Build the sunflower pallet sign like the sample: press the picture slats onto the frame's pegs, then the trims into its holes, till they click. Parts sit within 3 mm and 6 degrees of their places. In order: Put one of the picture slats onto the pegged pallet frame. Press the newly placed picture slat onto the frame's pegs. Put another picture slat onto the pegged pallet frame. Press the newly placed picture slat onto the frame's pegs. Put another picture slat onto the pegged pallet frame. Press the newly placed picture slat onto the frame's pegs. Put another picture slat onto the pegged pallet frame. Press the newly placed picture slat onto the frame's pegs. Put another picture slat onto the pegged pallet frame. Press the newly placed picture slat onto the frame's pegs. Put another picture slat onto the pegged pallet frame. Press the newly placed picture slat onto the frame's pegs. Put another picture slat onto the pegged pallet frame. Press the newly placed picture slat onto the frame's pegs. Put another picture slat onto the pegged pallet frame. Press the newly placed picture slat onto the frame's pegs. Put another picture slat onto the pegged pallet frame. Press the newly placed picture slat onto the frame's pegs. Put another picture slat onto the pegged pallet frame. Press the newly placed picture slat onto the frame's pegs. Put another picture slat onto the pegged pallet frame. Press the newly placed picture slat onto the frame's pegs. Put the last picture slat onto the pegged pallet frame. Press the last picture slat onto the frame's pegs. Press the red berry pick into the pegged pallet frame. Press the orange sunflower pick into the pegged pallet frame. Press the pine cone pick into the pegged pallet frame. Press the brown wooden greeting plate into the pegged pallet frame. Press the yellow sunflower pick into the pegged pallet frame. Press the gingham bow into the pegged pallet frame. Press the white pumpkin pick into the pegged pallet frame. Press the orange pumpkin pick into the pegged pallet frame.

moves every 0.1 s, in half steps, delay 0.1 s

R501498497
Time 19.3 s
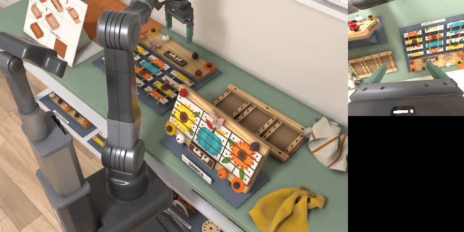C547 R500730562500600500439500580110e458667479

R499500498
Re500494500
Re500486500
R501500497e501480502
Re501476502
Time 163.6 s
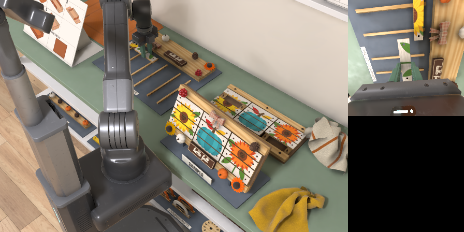C547 R468792607501600499572500569027e453671538

R577498421500500500500
R578498423
R580496422
R579498420
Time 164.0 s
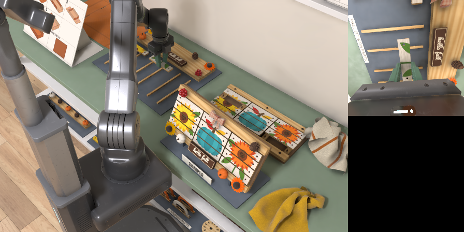C547 R487792588500600500572500569027e462665531

R577498421
R577498421
R577498421499498498500
R577498421
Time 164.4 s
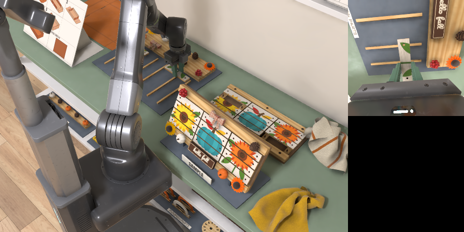C547 R502792573500600500572500569027e473660524

R577498421
R580498422
R579498420
R577498421
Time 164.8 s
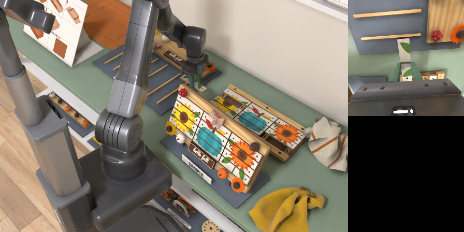C547 R520792557501600500571500570027e483658517

R577498421
R577498421
R578500423
R578500423
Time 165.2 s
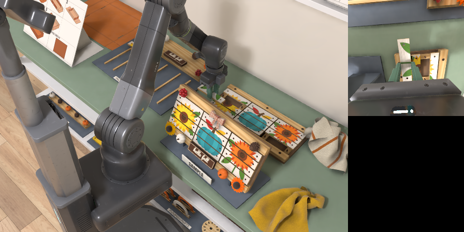C547 R537792540501600500571500570027e494658509

R578498423499498498500
R577498421
R575498422
R578498423
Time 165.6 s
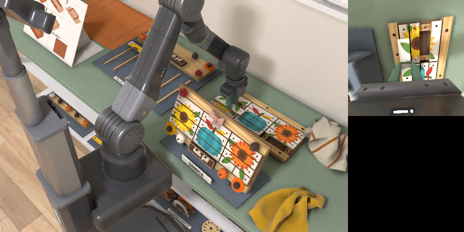C547 R554792524501600500571500571027e505659501

R578498423
R577500421
R575500422
R575504425500498500500
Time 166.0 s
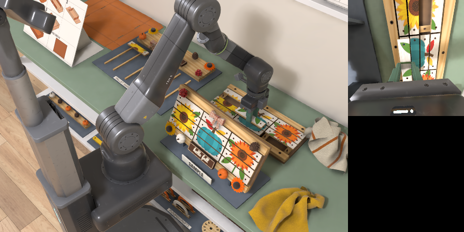C547 R572792507501600499571500571027e515662492

R573506429
R557512442
R540514456
R527518469
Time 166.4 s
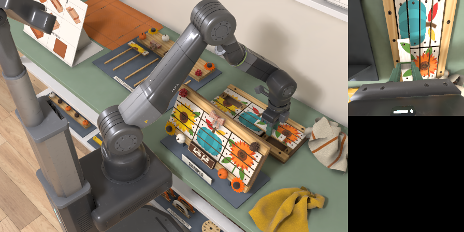C547 R586794493500600500570500571027e524668485

R521522478
R514520488
R504516495
R499510498
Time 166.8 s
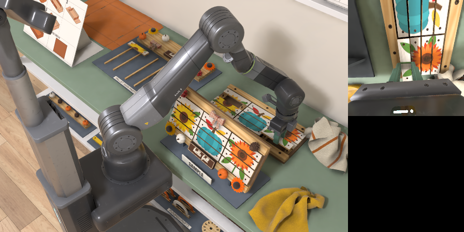C547 R591799489501600500570500571027e529671484

R497504499
hold
R497500499
hold
hold
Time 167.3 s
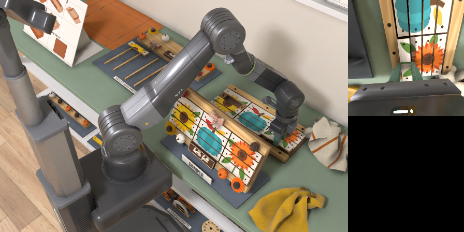C547 R591800489501600500570500571027e529672484

hold
hold
R497498502
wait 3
R497506499
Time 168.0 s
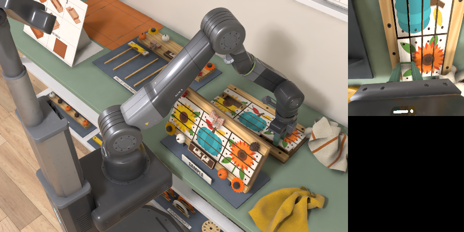C547 R590800489501600500570500571027e529672484

R497512499
R498514501
R498510501
hold
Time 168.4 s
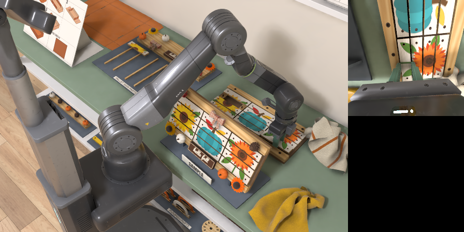C547 R590803489501600500570500571027e530674485

R497500499
hold
hold
R497498499500500500510
R497498499500500500507
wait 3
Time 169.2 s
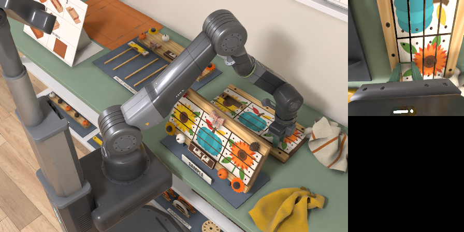C547 R590804489501600500570500571032e530674485

hold
R498496501
R498490501
R496486501
R496488501
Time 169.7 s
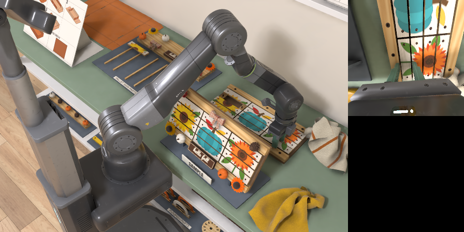C547 R590802489501600500570500571034e529673485

hold
hold
R498500501500500500480
hold
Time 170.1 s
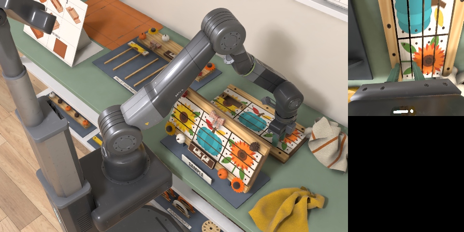C547 R590802489501600500570500571034e529672485

R497498499
hold
R499500498
R499506498
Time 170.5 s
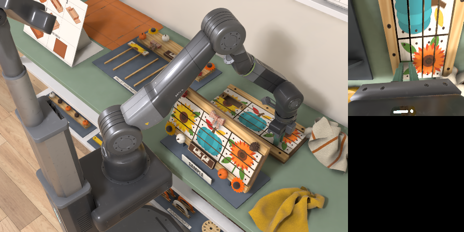C547 R590802489501600500570500571014e529672485

R498514501
R498518501
R497518499
R497522499
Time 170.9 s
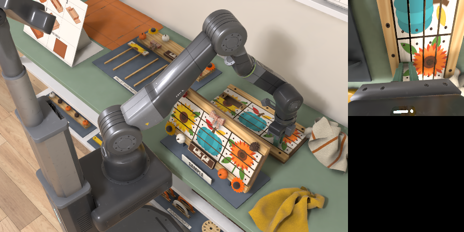C547 R590804489501600500570500571014e531674485

R497528499
hold
hold
R497514499
R497496499
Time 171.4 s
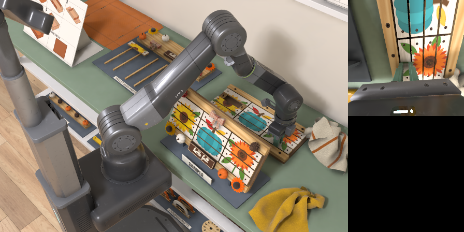C547 R590804489501600500570500571014e531674485

R496476501
R493456504499500498526
R485452513
R474458525
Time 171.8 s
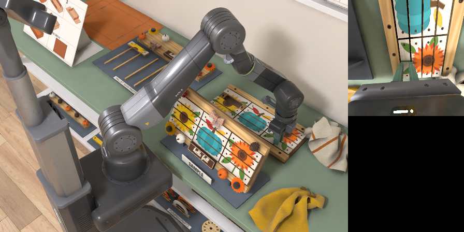C547 R589798490501600499570500571014e526669485

R460468544
R445478561
R433488572
R427494578
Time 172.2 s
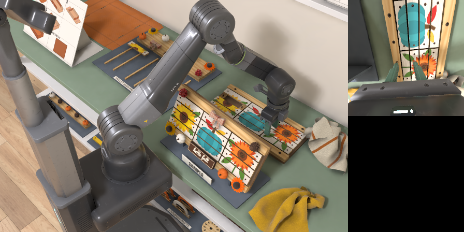C547 R578792503501600499570500571040e518664491

R426498579
R426500579
R426498579503502501500
R426498579
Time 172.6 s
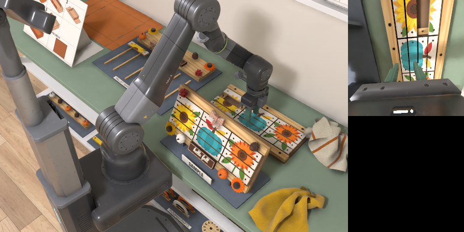C547 R564792518501600499570500571040e508660500

R426500579
R426500579
R427498578
R427498578
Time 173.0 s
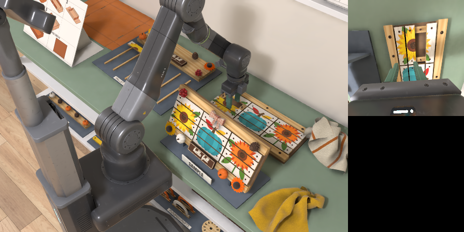C547 R548792535501600500571500571040e498659508

R426498579
R426498579
R427498578
R429500580500502500500
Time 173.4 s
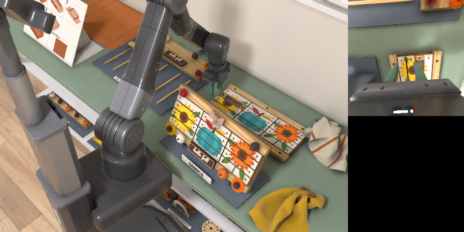C547 R532792553501600499571500571040e487660517

R427500578
R427500578
R427498578
R427498578
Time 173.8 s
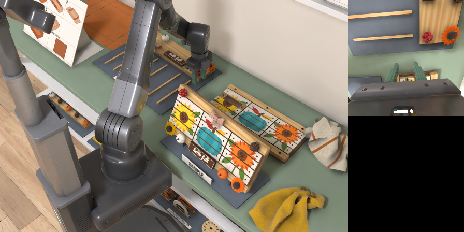C547 R516792570501600499572500570040e477662525

R426498577
R427498578
R429498577501502502500
R429500577
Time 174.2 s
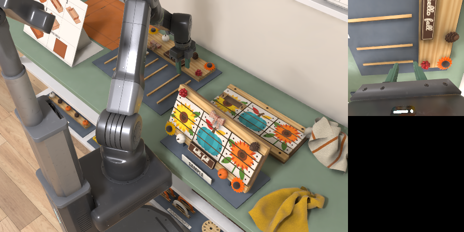C547 R500792588501600499572500570040e468667532

R427498578
R426498577
R429498577
R429498577
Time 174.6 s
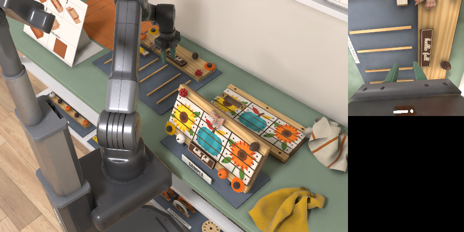C547 R484792605501600499572500569040e459674540

R427498578
R426498577
R426500577
R431504576503502501500
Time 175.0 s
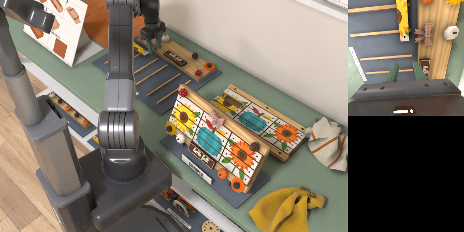C547 R468792622501600499572500569040e450684548

R440508568
R448512555
R459516540
R473520528
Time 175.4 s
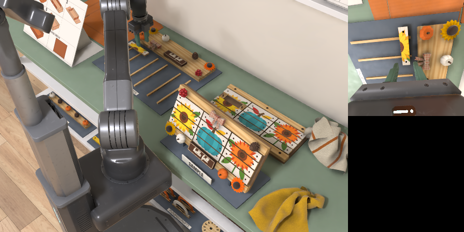C547 R455795637501600499573500569040e444696554

R484518516
R492514506
R497508499
R499504498500500500500
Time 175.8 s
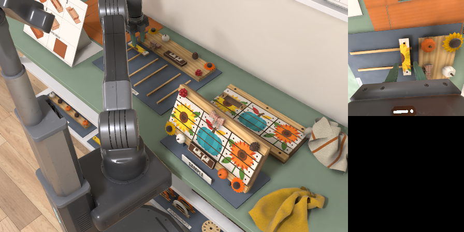C547 R452798640501600500573500569040e443701556

hold
R501500497
hold
R501498497
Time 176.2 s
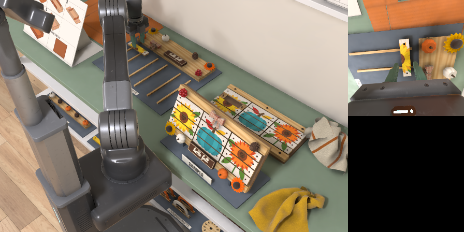C547 R452799640501600499573500569040e443701556

hold
hold
R499498496
R501498494
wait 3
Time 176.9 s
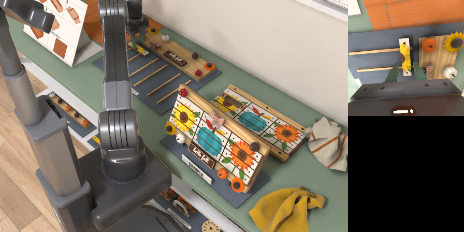C547 R452799639501600499573500569040e443701556

R501516497
R501536497
R499536496
R501518497
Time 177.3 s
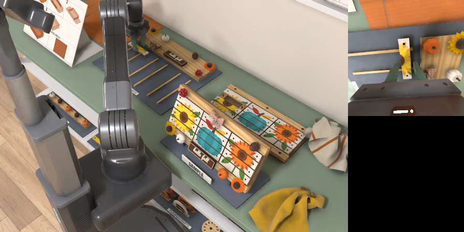C547 R452805639501600499573500569040e443704557

R501506497
hold
hold
R498496497500500500460
hold
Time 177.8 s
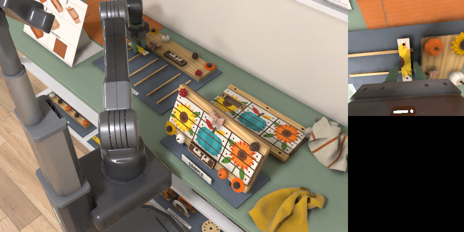C547 R452806639501600499573500569040e443705557

hold
R501498497
hold
hold
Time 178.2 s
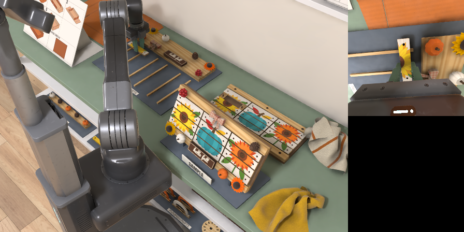C547 R452806639501600499573500569027e443705557

R501494497
R499478498
R499462498
R499456498
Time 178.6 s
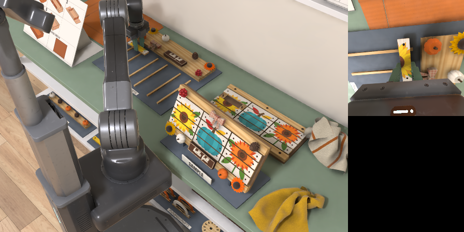C547 R452802639501600499573500569027e443702557

R501462497
R501478497
hold
hold
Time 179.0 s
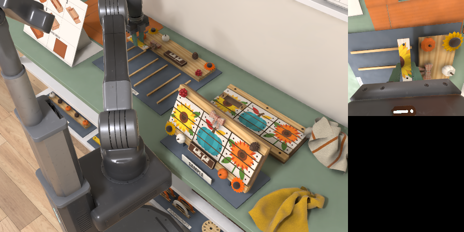C547 R452797639501600499573500569027e443700556

R512486485
R527474472
R548470453
R564478437500498500500
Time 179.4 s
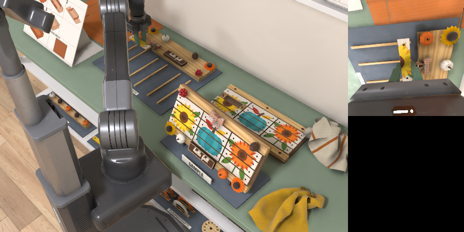C547 R458794634501600500573500569027e446692552

R574488431
R576494427
R578498426
R578496426
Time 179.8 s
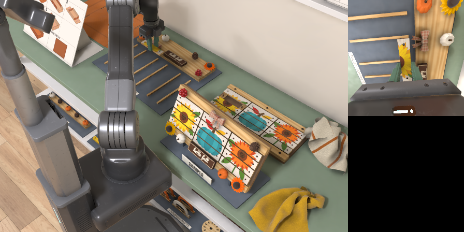C547 R475792619500600500572500569027e455680545

R578498426
R578498426
R578498426499498498500
R578498426
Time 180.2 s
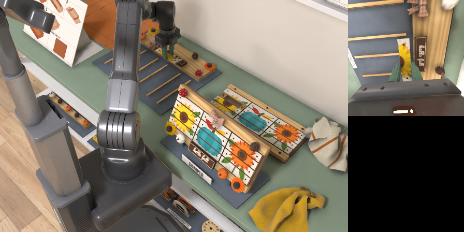C547 R492792603501600500572500570027e465673538

R578498426
R579498424
R578496426
R578498426
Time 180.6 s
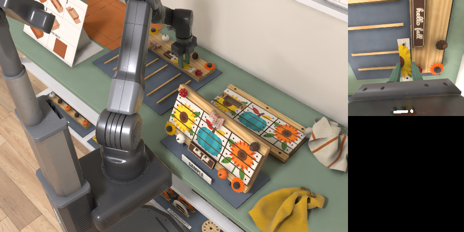C547 R509792588501600500572500570027e475668532

R578498426500498500500
R578498426
R578498426
R578498426
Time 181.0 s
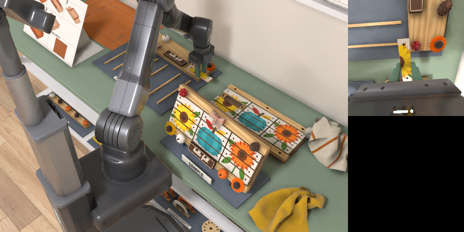C547 R527792572500600500571500571027e485665525

R578498426
R578500426
R574504428499498498500
R570508433
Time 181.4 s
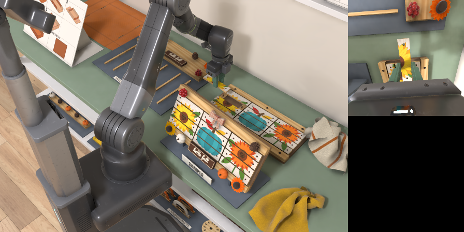C547 R544793557501600500570500571027e495665518

R555512446
R541514460
R528518474
R520522479
